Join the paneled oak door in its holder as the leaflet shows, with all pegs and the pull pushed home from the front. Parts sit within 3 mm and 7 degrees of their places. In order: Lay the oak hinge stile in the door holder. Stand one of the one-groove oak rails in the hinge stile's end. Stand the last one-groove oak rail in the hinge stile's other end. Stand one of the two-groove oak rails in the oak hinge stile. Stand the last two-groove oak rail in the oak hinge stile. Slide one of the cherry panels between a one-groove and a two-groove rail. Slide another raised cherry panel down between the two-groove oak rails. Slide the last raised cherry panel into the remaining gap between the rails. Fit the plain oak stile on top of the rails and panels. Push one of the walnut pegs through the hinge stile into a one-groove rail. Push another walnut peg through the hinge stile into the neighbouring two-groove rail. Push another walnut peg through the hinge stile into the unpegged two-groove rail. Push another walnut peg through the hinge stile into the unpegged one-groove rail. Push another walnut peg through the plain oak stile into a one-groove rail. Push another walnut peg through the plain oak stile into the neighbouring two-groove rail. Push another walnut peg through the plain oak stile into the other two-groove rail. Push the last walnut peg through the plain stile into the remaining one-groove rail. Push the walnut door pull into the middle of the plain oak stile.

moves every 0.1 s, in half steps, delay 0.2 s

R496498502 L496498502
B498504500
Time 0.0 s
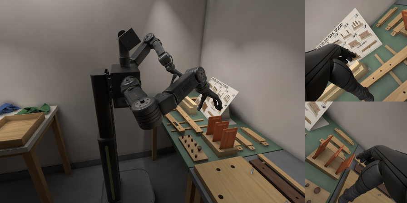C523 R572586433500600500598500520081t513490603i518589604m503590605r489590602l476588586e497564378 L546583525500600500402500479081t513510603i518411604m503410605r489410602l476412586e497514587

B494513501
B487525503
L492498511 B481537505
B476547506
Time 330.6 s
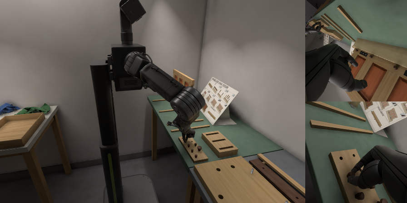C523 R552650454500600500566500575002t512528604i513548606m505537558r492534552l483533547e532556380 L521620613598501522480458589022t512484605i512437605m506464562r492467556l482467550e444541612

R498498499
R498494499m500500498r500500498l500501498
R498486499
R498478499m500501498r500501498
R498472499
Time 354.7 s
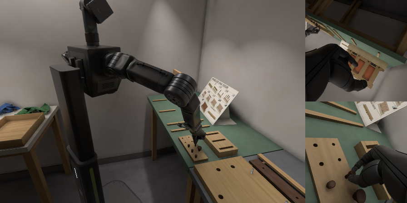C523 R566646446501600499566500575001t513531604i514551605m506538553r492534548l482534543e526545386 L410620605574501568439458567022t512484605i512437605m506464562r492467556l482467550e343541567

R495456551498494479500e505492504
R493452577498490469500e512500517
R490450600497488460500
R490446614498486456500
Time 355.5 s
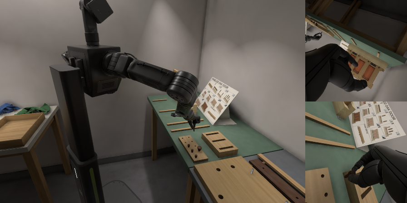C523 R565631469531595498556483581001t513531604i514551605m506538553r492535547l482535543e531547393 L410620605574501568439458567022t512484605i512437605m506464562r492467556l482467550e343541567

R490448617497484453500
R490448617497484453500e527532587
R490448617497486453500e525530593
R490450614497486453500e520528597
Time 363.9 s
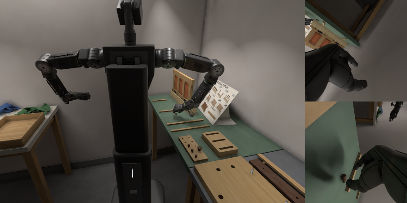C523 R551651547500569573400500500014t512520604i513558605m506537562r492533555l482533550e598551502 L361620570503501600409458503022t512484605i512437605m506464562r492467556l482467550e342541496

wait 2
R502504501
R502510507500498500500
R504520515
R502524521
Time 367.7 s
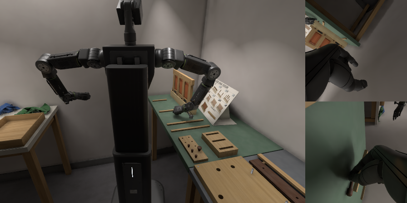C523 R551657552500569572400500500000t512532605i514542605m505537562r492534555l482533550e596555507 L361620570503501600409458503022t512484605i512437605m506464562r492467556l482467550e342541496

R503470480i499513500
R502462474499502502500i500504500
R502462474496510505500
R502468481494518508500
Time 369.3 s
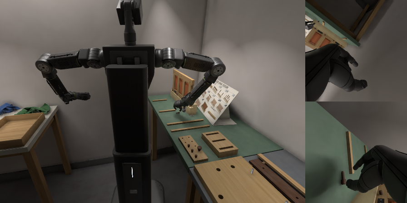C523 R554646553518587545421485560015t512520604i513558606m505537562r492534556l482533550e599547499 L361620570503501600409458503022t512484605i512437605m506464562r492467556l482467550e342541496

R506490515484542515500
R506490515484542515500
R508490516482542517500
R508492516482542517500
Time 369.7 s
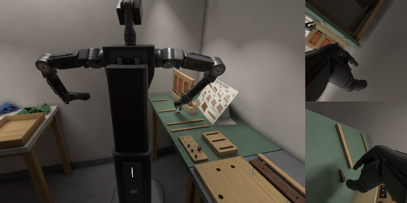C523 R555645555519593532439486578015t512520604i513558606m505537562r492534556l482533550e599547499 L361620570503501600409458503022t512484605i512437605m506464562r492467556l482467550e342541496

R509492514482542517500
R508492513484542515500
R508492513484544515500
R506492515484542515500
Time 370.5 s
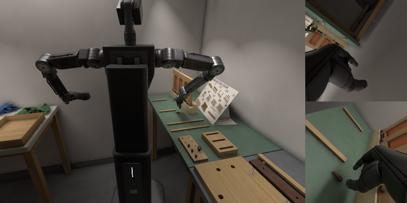C523 R557643560510599505484496599015t512520604i513558606m505537562r492534556l482533550e599547502 L361620570503501600409458503022t512484605i512437605m506464562r492467556l482467550e342541496

R505530504
R503528500
R500518497500502500500
hold
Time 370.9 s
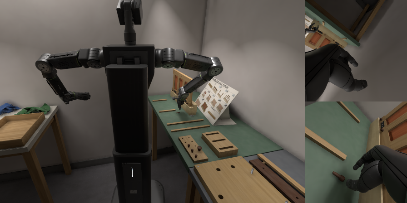C523 R558647561506600500494500600015t512520604i513558606m505537562r492534556l482533550e598549506 L361620570503501600409458503022t512484605i512437605m506464562r492467556l482467550e342541496

hold
hold
hold
R501506498
R501514498
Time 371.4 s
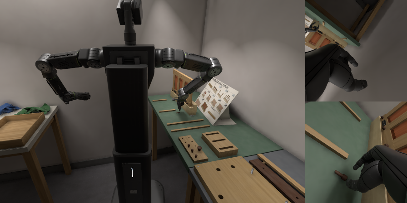C523 R558649560507600500494500600015t512520604i513558606m505537562r492534556l482533550e597549506 L361620570503501600409458503022t512484605i512437605m506464562r492467556l482467550e342541496

R502526497
R502534497
R502536494
R502530497
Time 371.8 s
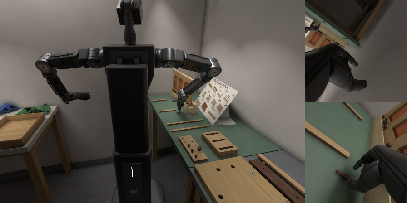C523 R558652560507600501494500600015t512520604i513558606m505537562r492534556l482533550e597551507 L361620570503501600409458503022t512484605i512437605m506464562r492467556l482467550e342541496

hold
R501508498
hold
Rt500502500i500496499
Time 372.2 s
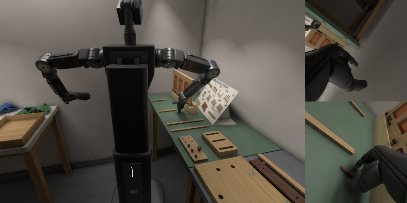C523 R558656560506600501494500600015t512520604i513558606m505537562r492534556l482533550e596554509 L361620570503501600409458503022t512484605i512437605m506464562r492467556l482467550e342541496

Rt500504501i500493500
Ri500494500
Rt500504500i500495500
Rt500506500i500494500
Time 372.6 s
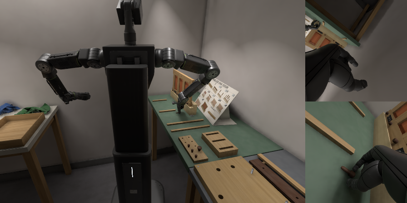C523 R558656560507600501494500600009t512523605i513553606m505537562r492534556l482533550e596554509 L361620570503501600409458503022t512484605i512437605m506464562r492467556l482467550e342541496

Rt500506500i500494500
Rt500505500i501494500
Rt501503499i501495498
Rt501508497i502491496m500500499r500500498l500500499
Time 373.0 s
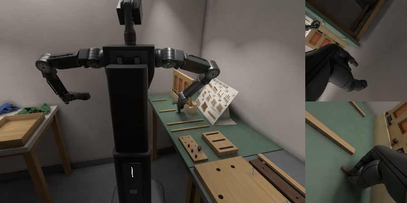C523 R558656560507600501494500600004t512527605i513549607m505537562r492534556l482533550e596554509 L361620570503501600409458503022t512484605i512437605m506464562r492467556l482467550e342541496

Rt501513495i502487494m501500497l501500498
Rr500500497
Rt502514496i502488496m500500497l501500498
Rt502513496m500500497r500500498l501500498
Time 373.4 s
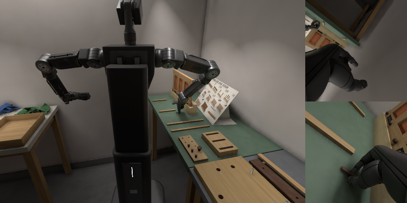C523 R558656560507600501494500600003t512527604i513547605m505537560r492534554l482533548e596554509 L361620570503501600409458503022t512484605i512437605m506464562r492467556l482467550e342541496

Rr500500498
Rm500500497r500500498l500500498
hold
Rm500500498r500500498l500500498
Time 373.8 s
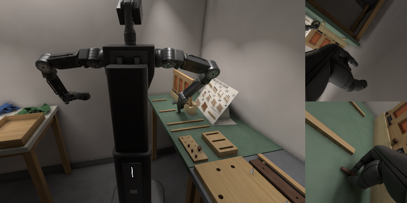C523 R558656560507600500494500600003t512527604i514548606m505537556r492533551l483533546e596554509 L361620570503501600409458503022t512484605i512437605m506464562r492467556l482467550e342541496

R501498498m500500498r500500498
R501494498
R501486498
R500478497m500501498r500501499l500501499
R500472497
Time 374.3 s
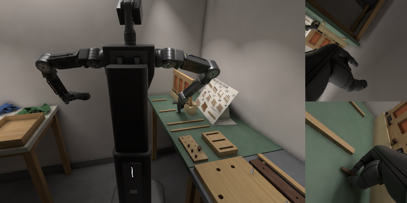C523 R559655560507600500494500600003t512527604i514548606m505537554r492533549l482533544e596553509 L361620570503501600409458503022t512484605i512437605m506464562r492467556l482467550e342541496

R500470497
R501466498
R501462498t503513496r500501499l500501499
R501444498
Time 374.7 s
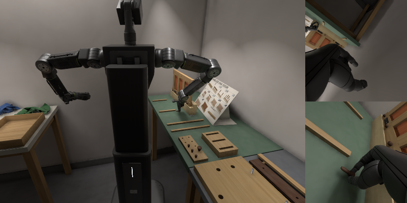C523 R558651560507600500494500600003t512527604i514548606m505538552r492534548l482534544e597551506 L361620570503501600409458503022t512484605i512437605m506464562r492467556l482467550e342541496

R501424498
R501414498
R501422498r499501499
R500444497
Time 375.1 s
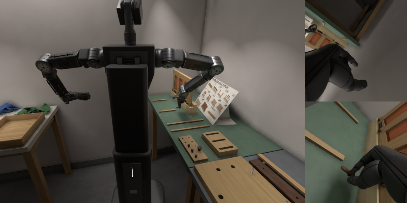C523 R559640560507600501494500600003t513527605i514548606m505538552r492535547l482535543e599545501 L361620570503501600409458503022t512484605i512437605m506464562r492467556l482467550e342541496

R500468497
R500486500
hold
hold
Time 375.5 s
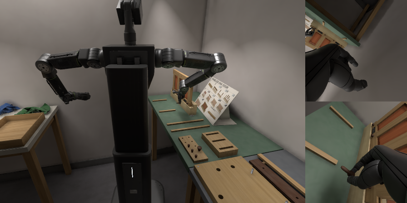C523 R558633560507600501494500600003t513527605i514548606m505538552r491536547l482535543e600541497 L361620570503501600409458503022t512484605i512437605m506464562r492467556l482467550e342541496

hold
hold
hold
R501500496
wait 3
B500501499
B497505493
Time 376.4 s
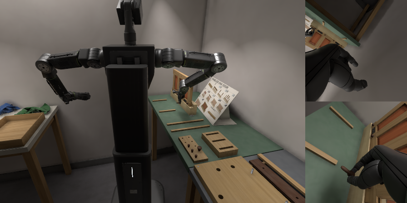C523 R558633560507600501494500600003t513527605i514548606m505538552r491536547l482535543e600541497 L361620570503501600409458503022t512484605i512437605m506464562r492467556l482467550e342541496

B493513480
B488522465
B484532452
B480539441
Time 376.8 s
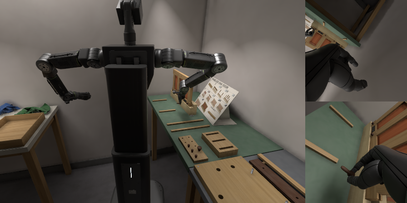C523 R559633555506600500498500600003t513527605i514548606m505538552r491536547l482535543e596541487 L362620573507501600410458507022t512484605i512437605m506464562r492467556l482467550e339541500

R492496497 B478545432
B477548427
B477550425
B477550425
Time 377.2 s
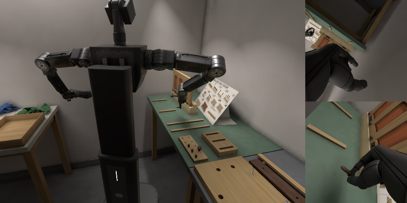C523 R554633530507600499516500599003t513527605i514548606m505538552r491536547l482535543e578541455 L363620582525501597412458523022t512484605i512437605m506464562r492467556l482467550e328541517

B478547429
B480541437
B482535447
B486527459
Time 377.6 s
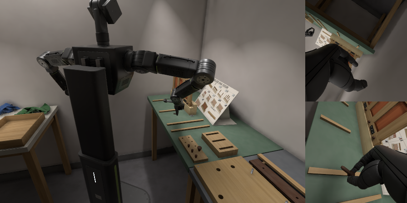C523 R543633503506600498536500593003t513527605i514548606m505538552r491536547l482535543e553541426 L368620595545501590419458541022t512484605i512437605m506464562r492467556l482467550e320541537

B491517473
B496508488
hold
hold
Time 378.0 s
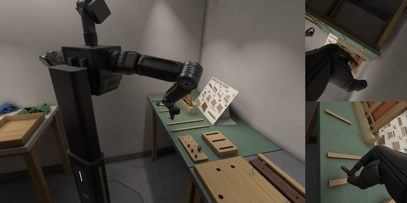C523 R535632490506600497546500589003t513527605i514548606m505538552r491536547l482535543e540541414 L371620600554500584423458549022t512484605i512437605m506464562r492467556l482467550e318541546

hold
hold
hold
R501500516500508500500
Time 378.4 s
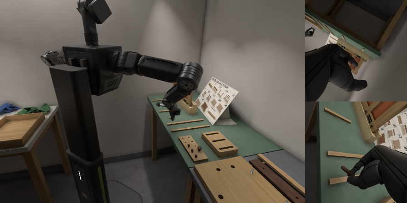C523 R537633490506600497546500589003t513527605i514548606m505538552r491536547l482535543e540541415 L372620600554501584424458549022t512484605i512437605m506464562r492467556l482467550e318541546

R510502537500516500500
R519506572500530500500
R526508596500540500500
R530508614500546500500
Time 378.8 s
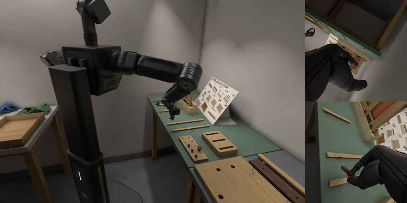C523 R537633494506600497551500586003t513527605i514548606m505538552r491536547l482535543e542544419 L372620600554501584424458549022t512484605i512437605m506464562r492467556l482467550e318541545

R529508621501550498500
R528506623501550498500e509546632
R527506622501552498500
R528506623501552498500
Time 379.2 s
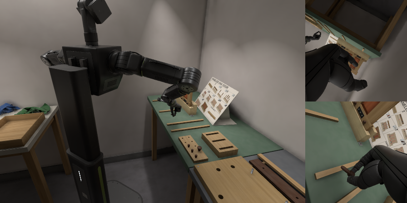C523 R542635512504600495571500570003t513527605i514548606m505538552r491536547l482535543e545552438 L372620600554501584424458549022t512484605i512437605m506464562r492467556l482467550e318541545

R529508621501550498500
R528512613501548498500
R525520601501542498500e463534620
R517534570501530498500
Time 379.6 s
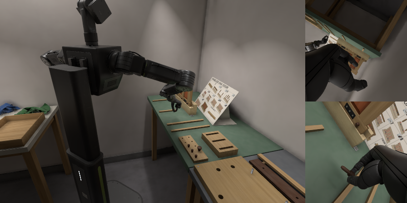C523 R547637532503600494588500547003t513527605i514548606m505538552r491536547l482535543e542559460 L372620600554501584424458549022t512484605i512437605m506464562r492467556l482467550e318541545

R510548540501518498500
R505550514
R503544502
hold
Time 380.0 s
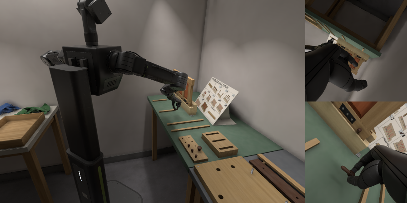C523 R549643544502600494595500532003t513527605i514548606m505538552r491536547l482535543e537564472 L372620600554501584424458549022t512484605i512437605m506464562r492467556l482467550e317541545

R501514498
hold
hold
hold
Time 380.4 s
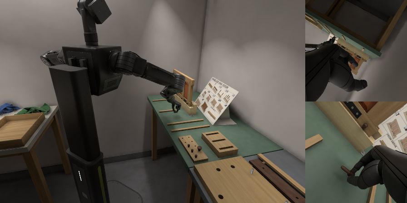C523 R549647544502600494595500531003t513527605i514548606m505538552r491536547l482535543e536566473 L372620600554501584424458549022t512484605i512437605m506464562r492467556l482467550e318541545

hold
hold
hold
R502498497
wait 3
R501508498497500498500
R501520498494498498500
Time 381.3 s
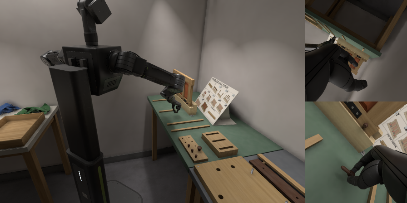C523 R550647544502600494595500532003t513527605i514548606m505538552r491536547l482535543e536566473 L372620600554501584424458549022t512484605i512437605m506464562r492467556l482467550e318541545

R503530500490498497500
R503534500490498497500
R504532498491500496500
R501526498492500497500
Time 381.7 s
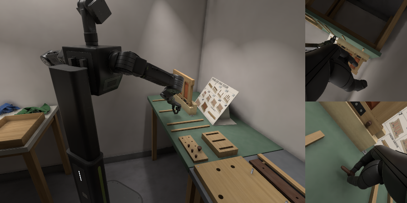C523 R550651544504599489595500532003t513527605i514548606m505538552r491536547l482535543e533568476 L372620600554501584424458549022t512484605i512437605m506464562r492467556l482467550e318541545

R501520498
R501514498
hold
hold
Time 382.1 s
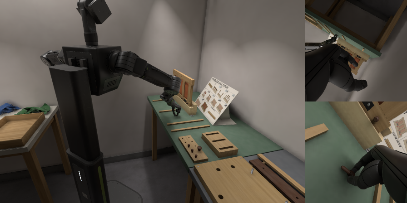C523 R550655544505599486595500532003t513527605i514548606m505538552r491536547l482535543e531571478 L372620600554501584424458549022t512484605i512437605m506464562r492467556l482467550e318541545

hold
R500500497
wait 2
Rt501507498i501494498
Rt500501500i500499500
Rt500499500i500501500
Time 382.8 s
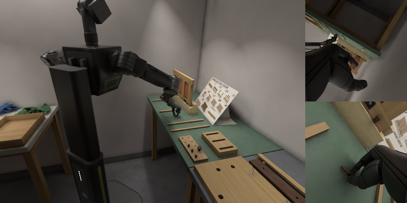C523 R550656544505599486595500532003t513527605i514548606m505538552r491536547l482535543e530571478 L372620600554501584424458549022t512484605i512437605m506464562r492467556l482467550e318541545

Rt500498500i500501500
Rt500498500i500502500
Rt500497500i499503500
Rt500492500i499510500m500498503r500500502l500500502
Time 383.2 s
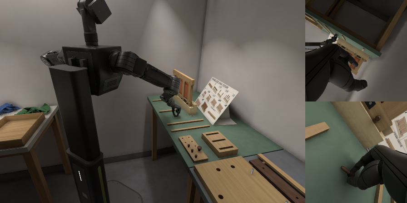C523 R550656544505599486595500532007t513525605i514550606m505538552r491536547l482535543e530571478 L372620600554501584424458549022t512484605i512437605m506464562r492467556l482467550e318541545

Ri499511499m500499503r500499503l500499502
Rm500500505r500498506l501498505
Rt500498500m500500505r500499503l500499503
Ri500501500m500500505
